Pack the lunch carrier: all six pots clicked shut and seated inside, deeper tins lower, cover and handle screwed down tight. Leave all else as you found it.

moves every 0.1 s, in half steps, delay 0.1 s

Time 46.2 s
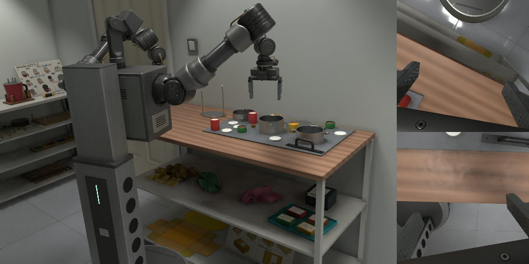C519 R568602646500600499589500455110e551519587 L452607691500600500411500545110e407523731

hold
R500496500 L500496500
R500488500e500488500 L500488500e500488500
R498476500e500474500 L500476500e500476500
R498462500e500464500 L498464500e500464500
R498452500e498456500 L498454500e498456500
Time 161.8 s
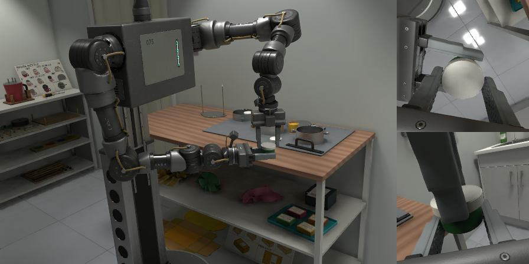C519 R561631566600502502502500400045e430627555 L556625566500600500600500501053e582526613

L500494502
L500496502500500500511
hold
hold
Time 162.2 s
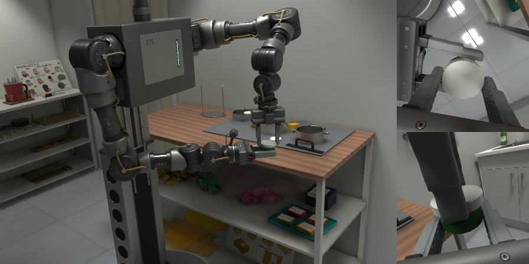C519 R562629566600501502502500400045e430627555 L557623566501600500600499501053e582524613

hold
hold
L500496500
L500494500
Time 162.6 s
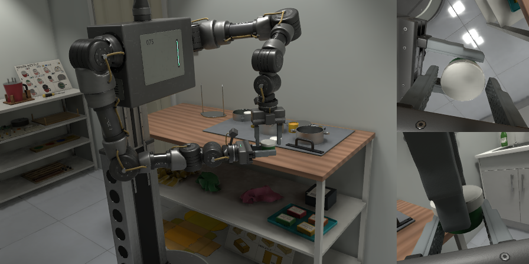C519 R562629566600500502502500400045e430627555 L557623566500600500600500501064e582525613

L500492500
L498494500
L498494500
L500494500
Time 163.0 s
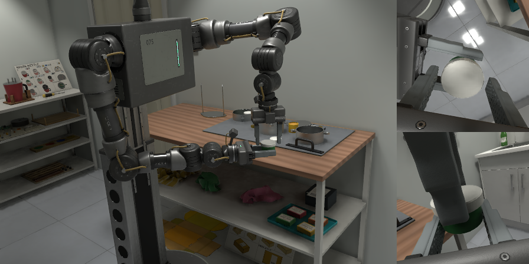C519 R562629566600500502502500400045e430627555 L557622566500600500600500501064e582524613

L500492500
L500494500
L500494500
L500494500
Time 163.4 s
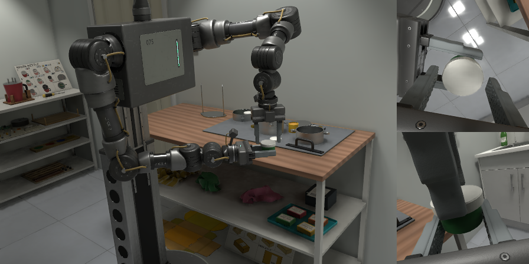C519 R562629566600500502502500400045e430627555 L557621566500600500600500501064e582523613

hold
hold
hold
L500510500
L500518500
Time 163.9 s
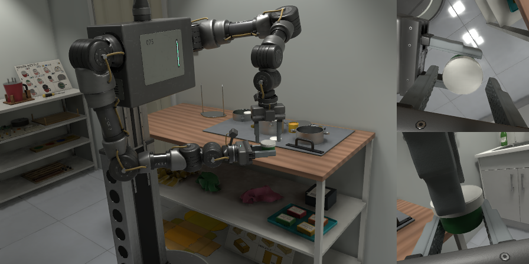C519 R562629566600500502502500400045e430627555 L557620566500600500600500501064e582523613

hold
L500504500500500500477
hold
L498500502
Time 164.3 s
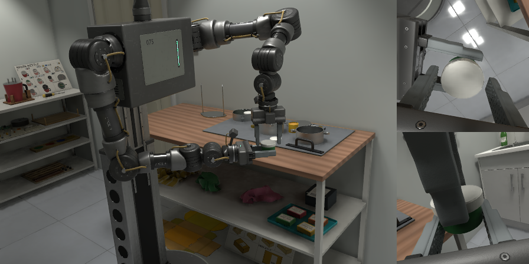C519 R562629566600500502502500400045e430627555 L557623566500600500600500501058e582525613

hold
R500500500500500500519
hold
hold
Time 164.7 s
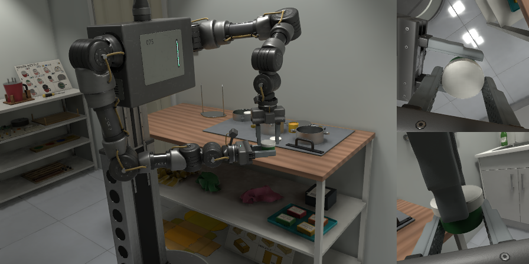C519 R562629567600500502502500400046e430627555 L557623566500600500600500501053e582525613

L500500500
L500496500
L500482500
L500464500
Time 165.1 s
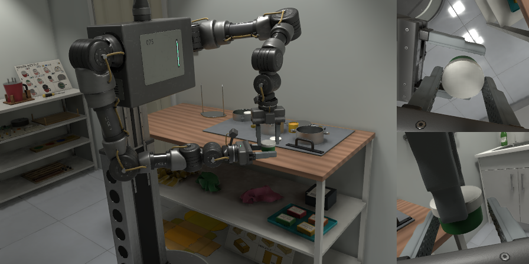C519 R562629566600500502502500400064e430627555 L557622566500600500600500501053e582524613

L501452506
L504452516500496500500e502458520
L512470545500490500500
L519492576500486500500
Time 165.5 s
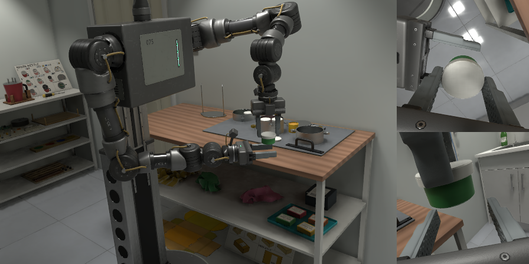C519 R562629566600500502502500400064e430627555 L557613568500600500600500503053e583517618

L528510607500480502500
L531516621500478502500
L532518630500476500500e522512629
L532516626502476500500e512510628
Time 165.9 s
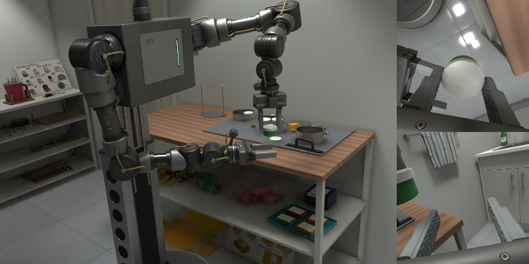C519 R562629567600500502502500400064e430627555 L563615591500600499598500517053e589519642

R498498498 L531516625502476500500e503514637
L532516628502476500500e492520646
L532518628500476500500e478520645
L532518628500476500500
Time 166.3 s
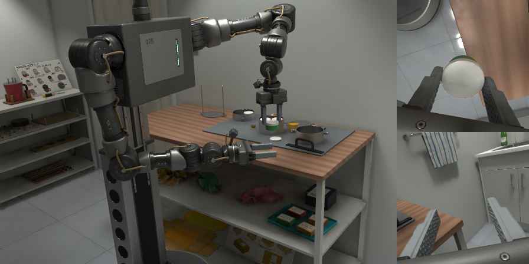C519 R562629566600500502502500400064e430627555 L570619617500600500594500534053e588523672

L530518627500476500500
L530516627502476498500
L522516629502474498500
L510516627500474500500
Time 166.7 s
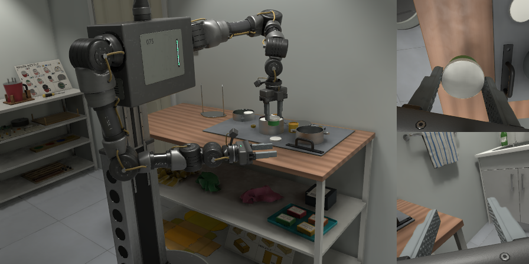C519 R562629566600500502502500400064e430627555 L576622643500600500587500550053e576529702

L494518630500474500500
L480518627500476500500
L472518626502476500500
Re500500502 L468518628502474500500e381518589
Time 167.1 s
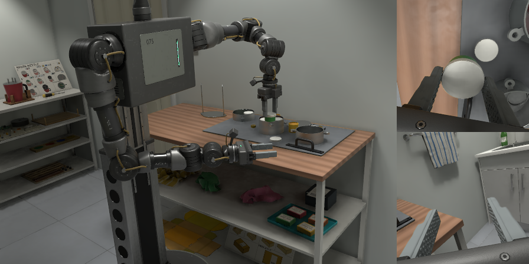C519 R562629566600500502502500400064e430627555 L574626670499600499576501565053e553537727

L470516626502476498500e387496572
L472516628502476498500e386488562
L472516626500476500500
L470516628500474500500
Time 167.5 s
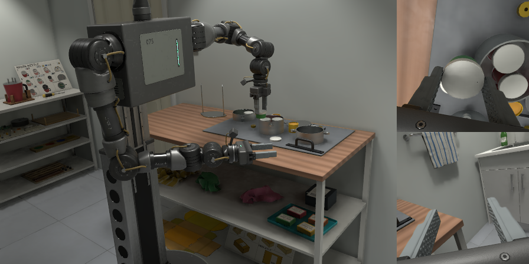C519 R562629566600500502502500400064e430627555 L568630697500600500563500577053e530536740

L470516628500474500500
L470518626502476498500e412498522
Re500504500 L470518628502476500500e424502515
L468516628502474500500
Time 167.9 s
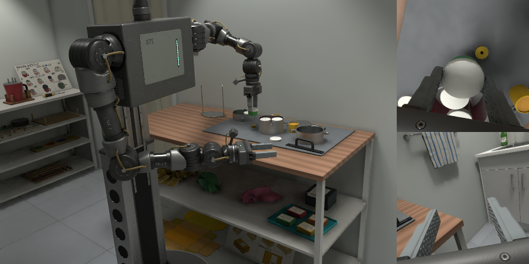C519 R562629566600500502502500400064e430628555 L562634723500600500549500587053e511536745

L470516626500474500500
L470518624500476500500
L473516620502476500500
L473516616502478500500
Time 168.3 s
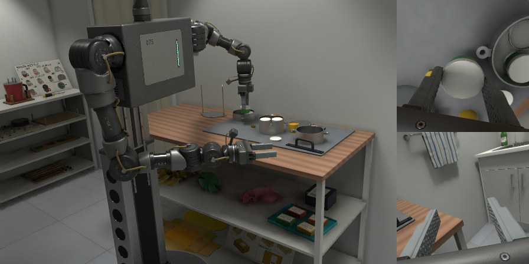C519 R562629566600500502502500400064e430627555 L556637750499600499532501595053e504535746

L477512598502482498500e496516502
L483510577502484498500e502516500
L485508555502488500500
L491504535500494500500
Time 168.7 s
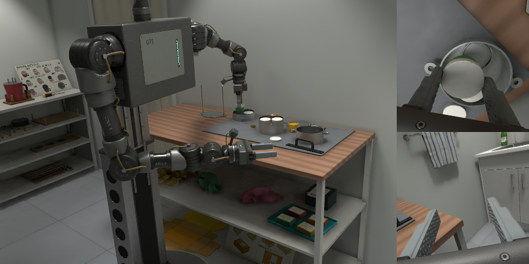C519 R562629566600500502502500400064e430627555 L551640769500600500519500598053e505538746

L497500516500496500500
L500500504
hold
hold
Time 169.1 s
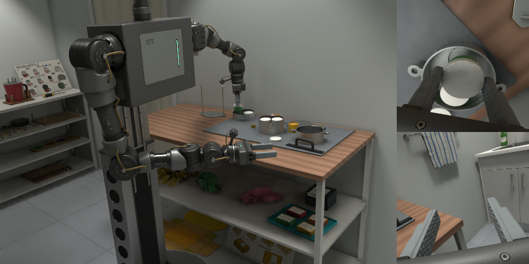C519 R562629566600500502502500400064e430627555 L550641772500600500517500599053e506538745

hold
L500510498
L500524498
L502536498
L500540500
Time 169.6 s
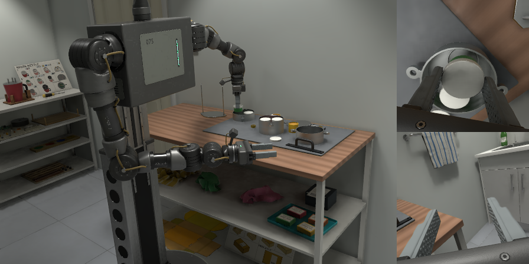C519 R562629566600500502502500400064e430627555 L550644772500600500517500599053e507541745

L500532500
L498524500
L500514500
L500510498
